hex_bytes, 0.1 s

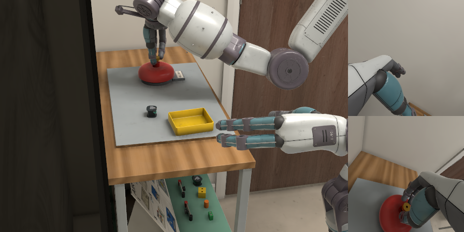R -61 592 1401, 0 100 -2, 21 2 98, 29, tips 21 33 153, 34 81 155, 9 83 154. L 148 442 725, -63 33 70, 77 16 62, 119, tips 21 13 152, 30 -130 154, 6 -130 154. Base. Camera 684, 0 51 86, 100 0 0

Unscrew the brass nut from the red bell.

7FD8048018028007F3D428008008008007F2800800800800800800800800800800000800800800800800800800800800800800800
